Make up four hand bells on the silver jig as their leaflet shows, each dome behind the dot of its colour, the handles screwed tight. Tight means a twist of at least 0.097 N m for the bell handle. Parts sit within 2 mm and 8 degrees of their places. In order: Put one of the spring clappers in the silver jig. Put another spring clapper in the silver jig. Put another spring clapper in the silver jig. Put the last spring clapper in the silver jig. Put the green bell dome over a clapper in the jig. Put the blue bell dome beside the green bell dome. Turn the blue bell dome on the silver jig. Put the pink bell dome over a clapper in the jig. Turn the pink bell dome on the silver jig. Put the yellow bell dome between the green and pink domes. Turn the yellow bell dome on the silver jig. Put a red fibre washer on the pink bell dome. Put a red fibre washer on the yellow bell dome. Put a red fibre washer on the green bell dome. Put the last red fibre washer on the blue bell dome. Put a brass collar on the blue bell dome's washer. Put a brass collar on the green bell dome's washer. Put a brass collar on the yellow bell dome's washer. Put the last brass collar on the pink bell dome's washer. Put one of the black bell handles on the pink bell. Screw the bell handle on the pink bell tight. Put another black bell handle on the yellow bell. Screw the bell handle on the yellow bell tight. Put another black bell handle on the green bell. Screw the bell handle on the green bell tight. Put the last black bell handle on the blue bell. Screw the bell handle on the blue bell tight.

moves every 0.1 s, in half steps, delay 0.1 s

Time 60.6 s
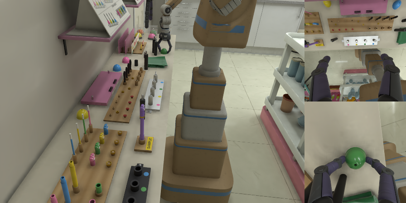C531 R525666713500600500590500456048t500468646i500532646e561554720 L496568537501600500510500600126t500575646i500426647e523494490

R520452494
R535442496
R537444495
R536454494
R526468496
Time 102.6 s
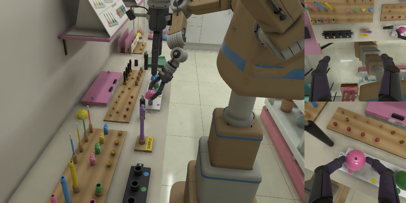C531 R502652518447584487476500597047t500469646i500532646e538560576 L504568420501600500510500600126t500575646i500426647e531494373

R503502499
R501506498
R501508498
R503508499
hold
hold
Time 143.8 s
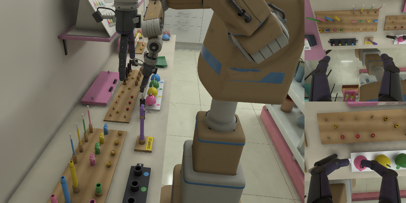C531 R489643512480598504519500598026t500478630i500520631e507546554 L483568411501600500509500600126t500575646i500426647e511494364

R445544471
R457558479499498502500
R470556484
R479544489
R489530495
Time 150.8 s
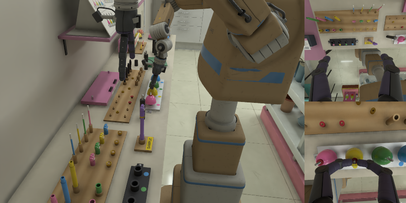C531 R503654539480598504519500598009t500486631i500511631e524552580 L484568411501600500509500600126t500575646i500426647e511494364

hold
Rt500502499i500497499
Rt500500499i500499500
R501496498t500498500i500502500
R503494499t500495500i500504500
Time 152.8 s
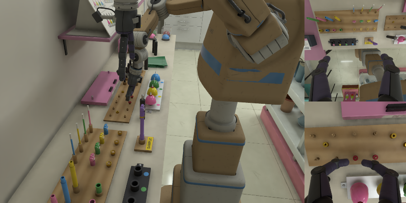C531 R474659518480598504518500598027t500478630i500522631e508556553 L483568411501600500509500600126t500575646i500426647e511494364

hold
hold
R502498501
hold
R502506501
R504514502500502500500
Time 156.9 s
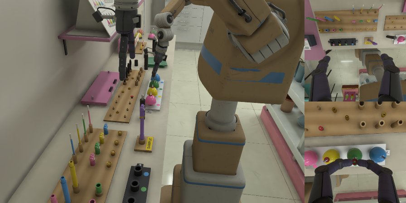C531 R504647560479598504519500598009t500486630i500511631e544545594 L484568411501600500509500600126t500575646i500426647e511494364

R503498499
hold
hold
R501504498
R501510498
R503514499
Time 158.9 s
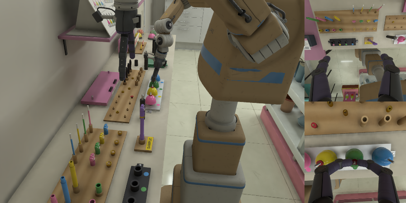C531 R505654560480598504519500598009t500486630i500512631e542549593 L484568411501600500509500600126t500575646i500426647e511494364

R501486498t500498500i500504500
R500476496
R489472484
R473478473t500496500i500506500
R456490457t500495500
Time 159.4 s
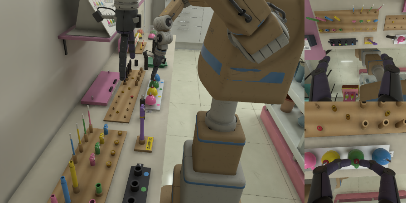C531 R502650558479598503519501598017t500483630i500516631e542548593 L484568411501600500509500600126t500575646i500426647e511494364

R441502441
R435512434
R433516433
R440518438
R444520443
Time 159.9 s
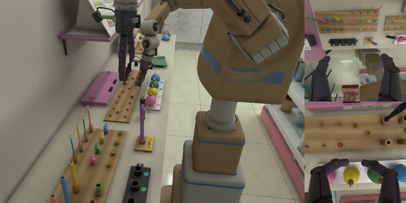C531 R485653543480598504519500598028t500478630i500522631e524551579 L483568411501600500509500600126t500575646i500426647e511494364

R456522457
R469520467
R482516481
R494512493
R501506498
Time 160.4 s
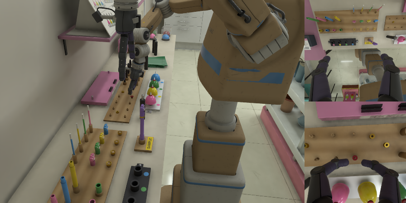C531 R476659533480598504519500598028t500478630i500522631e515556566 L483568411501600500509500600126t500575646i500426647e511494364

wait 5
R502496501
hold
hold
R504504502
R504514502502498501500
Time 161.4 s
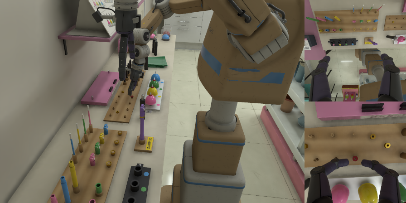C531 R475660533480598504519500598028t500478630i500522631e515557566 L483568411501600500509500600126t500575646i500426647e511494364

R502520501
R502522501500500500500
R503518499
R503510499t500506500i500495500
R503504499
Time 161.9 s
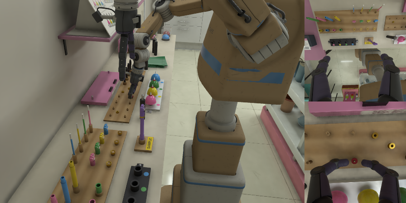C531 R475665534480598504519500598028t500478630i500522631e515560564 L483568411501600500509500600126t500575646i500426647e511494364

R502500501t500505500i500495500
Rt500503500i500495500
Ri500495500
R503498499t500502500i500495500
Rt500503500i500495500
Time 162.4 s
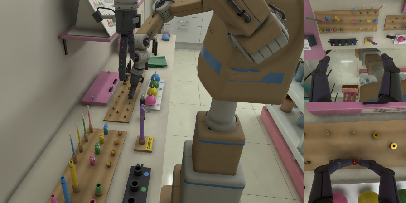C531 R475666534480598504519500598014t500485630i500514631e515561564 L483568411501600500509500600126t500575646i500426647e511494364

Rt500501500i500498500
Rt500500499i500497498
Rt500502498i500494496
Ri500495497
R502496501t500504499i500494498
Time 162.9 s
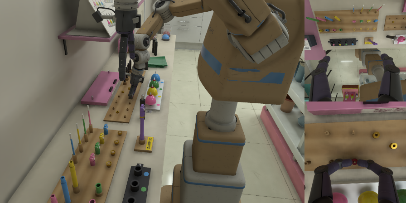C531 R476666534480598504519500598010t500485630i500512631e515561564 L484568411501600500509500600126t500575646i500426647e511494364

R504486502t500504498i500494497
R507474503t500503498i500496498
R521466511t500502499i500497499
R538462523
R553454534
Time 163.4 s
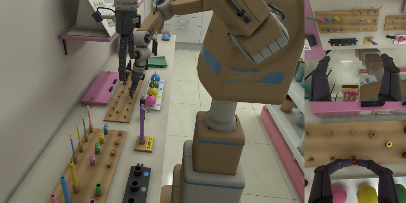C531 R477663534479598504518500598010t500485630i500512631e516558567 L483568411501600500509500600126t500575646i500426647e511494364

R563446545i500496498
R566448553t500502499
R562454562t500503498i500496497
R550470575i500495497
R543482587t500504498
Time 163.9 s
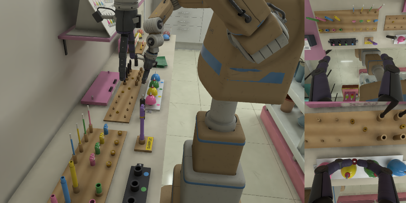C531 R492650546479598504518500598009t500485630i500511631e529549585 L484568411501600500509500600126t500575646i500426647e511494364

R537490590t500503498
R532494591t500502499i500497499
R531496584i500498499
R528494571
R522490554
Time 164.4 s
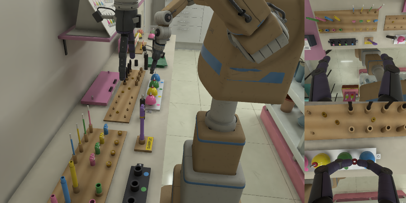C531 R502647570479598504519500598009t500486630i500511631e552546598 L484568411501600500509500600126t500575646i500426647e511494364

R521490537
R514498517
R506506507
hold
hold
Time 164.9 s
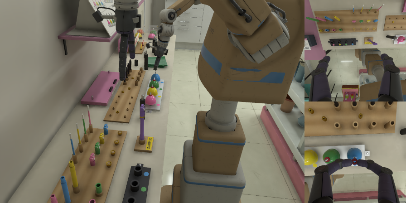C531 R507647582480598504518500598009t500486630i500511631e560545600 L484568411501600500509500600126t500575646i500426647e511494364

hold
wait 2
R502496496
R502496495
hold
hold
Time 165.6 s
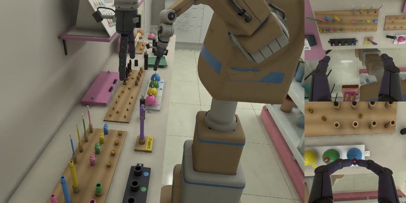C531 R507647581480598504519500598009t500486630i500511631e560545600 L484568411501600500509500600126t500575646i500426647e511494364

hold
R501504498
R502510501
R502514501
R501516498
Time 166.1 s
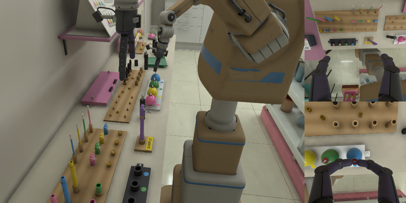C531 R507648581480598504519500598009t500486630i500511631e559546600 L484568411501600500509500600126t500575646i500426647e511494364

R502516496e481504494
R502514496
R503512499
R503510499
hold
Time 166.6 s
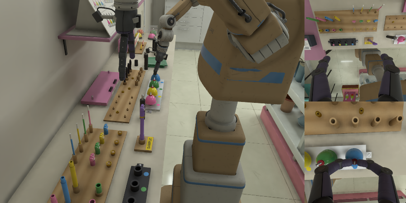C531 R507654581480598504519500598009t500486630i500511631e556547599 L484568411501600500509500600126t500575646i500426647e511494364

hold
hold
Rt500501499i500498499
Rt500500499i500499500
Rt500498500i500502500
R503494499t500496500i500504500
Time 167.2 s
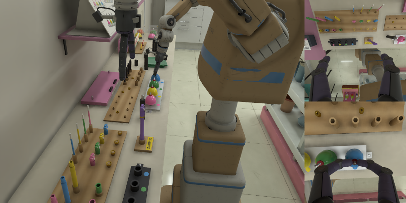C531 R507654581480598504519500598010t500485629i500511631e556547599 L484568411501600500509500600126t500575646i500426647e511494364

R503484499t500497501i500505500
R499476497t500499500
R485474500500502500500
R471478507499504502500t500497500i500505500
R448494514501504503500
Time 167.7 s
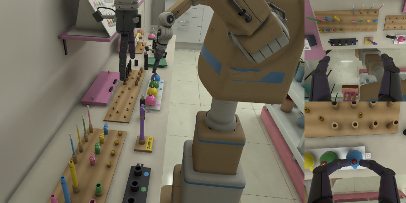C531 R504650582479598504520500598017t500483630i500516631e557546599 L484568411501600500509500600126t500575646i500426647e511494364

R428510519501506503500
R419520521501506503500
R417524520501506503500
R424524519502506505500
R433522519502504505500
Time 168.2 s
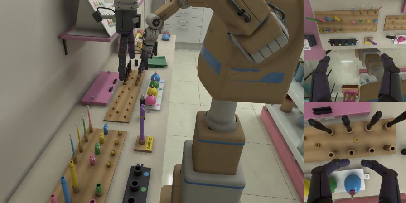C531 R484655588478597505525501597025t500479630i500520631e542549593 L483568411501600500509500600126t500575646i500426647e511494364

R446518513502504505500
R459512508
R478510506501502503500
R493510501
hold
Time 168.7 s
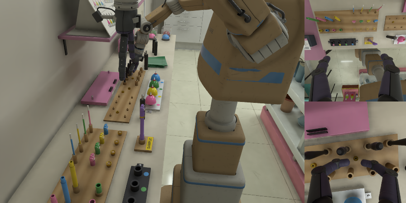C531 R472660591476597506528501596025t500479630i500520631e532555585 L483568411501600500509500600126t500575646i500426647e511494364

R501498498502500501500
hold
hold
R506504501
R508514501
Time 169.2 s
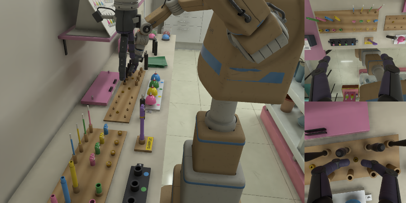C531 R471661591475597507528500596025t500479630i500520631e531556585 L484568411501600500509500600126t500575646i500426647e511494364

R506522501
R503524499
R501520498
R501510498t500506500i500495500
R503504497
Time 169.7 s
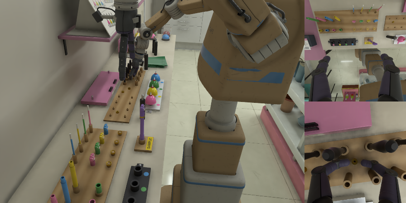C531 R472668592475597507528500596024t500480630i500520631e530560582 L483568411501600500509500600126t500575646i500426647e511494364

R503500497t500505500i500495500
Rt500503500i500495500
Rt500502500i500495500
Rt500499500i500498500
Rt500501498i500496497
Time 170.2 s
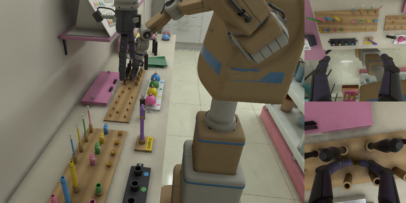C531 R472668592475597507528500596011t500486630i500514631e530561582 L484568411501600500509500600126t500575646i500426647e511494364

Rt500504496i500491494
Rt500508495i500487492
Ri500489494
Rt500508497i500488495
R503494499
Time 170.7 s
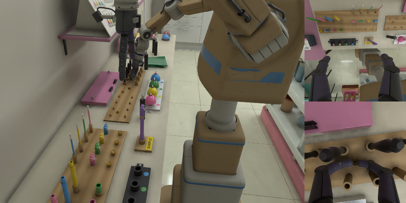C531 R472668592475597507528500596009t500486629i500512629e530561582 L484568411501600500509500600126t500575646i500426647e511494364

R503484497t500508496i500488494
R506468496t500509496i500487493
R518446493t500508496i500488494
R533424490t500505498i500492497
R543414486t500506496i500491495e541440540
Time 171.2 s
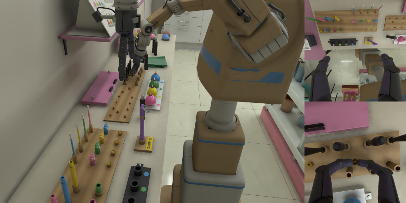C531 R474662591475597507528500596008t500487630i500512630e533556586 L483568411501600500509500600126t500575646i500426647e511494364

R551412483t500507496i500490494
R569428478t500508495i500488493
R582452473i500487492
R589476471t500509494
R586496472i500486492
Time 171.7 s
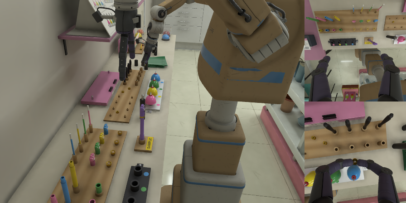C531 R490643586474596507528500596008t500487630i500511631e550543597 L484568411501600500509500600126t500575646i500426647e511494364

R573508478501500498500
R556514483t500508495i500488493
R532516488t500507496i500490494
R514514493t500504497i500494496
R503506497
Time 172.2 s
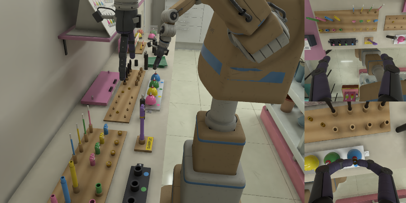C531 R507646581475597508528499596008t500487630i500512631e561545600 L484568411501600500509500600126t500575646i500426647e511494364

hold
R503498499i500494497
hold
hold
R502502496
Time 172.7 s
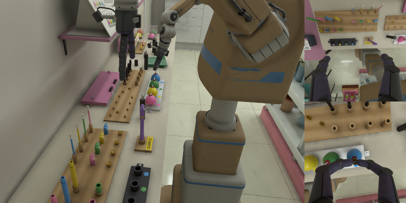C531 R507647581475597508528500596008t500487630i500512631e561545600 L484568411501600500509500600126t500575646i500426647e511494364

R503508497
R503510497
R503512497
R501514498
R501514498
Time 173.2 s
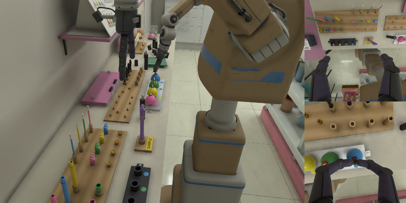C531 R507650581475597508528499596008t500487630i500512631e560546600 L484568411501600500509500600126t500575646i500426647e511494364

R503510499
R503506499
R502502496
hold
Ri500492496
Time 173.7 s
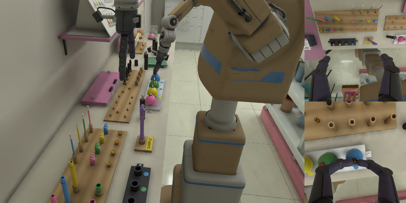C531 R507653581475597508528499596008t500487630i500512631e559547600 L484568411501600500509500600126t500575646i500426647e511494364

Rt500504498i500493496
hold
Ri500492496
Rt500505497i500490495
Rt500506497i500489494
Ri500490495
Rt500504498i500493496
Ri500492496
Rt500505497i500490494
Rt500504498i500492496
Ri500493496
Rt500503499i500495498
Rt500501499i500498499
Rt500499500i500501500
Rt500496500i500503500
R501494498t500496500i500504500
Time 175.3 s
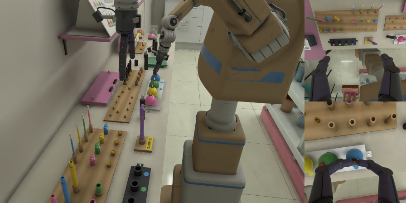C531 R507653581475597508528500596009t500487630i500512630e559547600 L484568411501600500509500600126t500575646i500426647e511494364

R501484498
R498476495i500503500
R480476485500496500500
R457482473500492500500t500496500i500505500e452490490
R435492458500492500500
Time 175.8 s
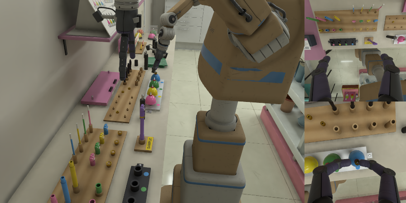C531 R504649579475597507525500597018t500483629i500517631e558546600 L484568411501600500509500600126t500575646i500426647e511494364

R420500449500492500500
R417508446500490500500
R419514447500490500500
R421522450500490500500
R431530454499490502500
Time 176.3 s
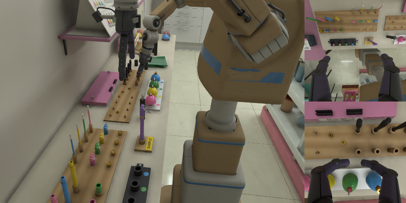C531 R481652566475597504517500599025t500479629i500521631e536548590 L483568411501600500509500600126t500575646i500426647e511494364

R446530463499490502500
R462526472501492503500
R479520484
R492516494
hold
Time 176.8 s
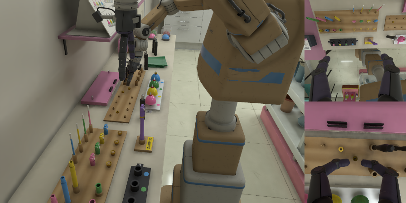C531 R469660558474597503510500599025t500479629i500521631e523554578 L483568411501600500509500600126t500575646i500426647e511494364

R503500499
R503496499500500500500
hold
R503498499
R503506499
R504516502
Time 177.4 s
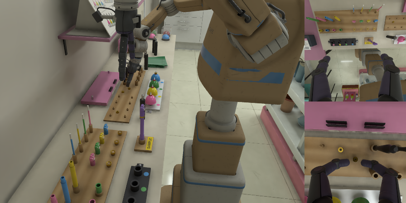C531 R469661558474597502510500599025t500479629i500521631e523555577 L483568411501600500509500600126t500575646i500426647e511494364

R504522502
R503526499
R503520499
R503510499t500506501i500495500
R503504499
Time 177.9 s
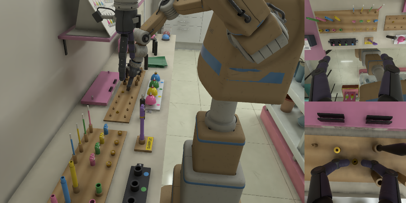C531 R469668558474597502510500599025t500479630i500520631e522560575 L483568411501600500509500600126t500575646i500426647e511494364

Rt500505500i500495500
Rt500503500i500495500
Rt500502500i500495500
Rt500502500i500495500
Rt500500499i500497499
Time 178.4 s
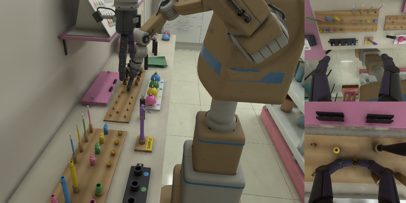C531 R469668558474597502510500599011t500486630i500514631e522560575 L484568411501600500509500600126t500575646i500426647e511494364

Rt500503497i500493496
Rt500507495i500488492
Rt500508495i500488492
Rt500509496i500487493
hold
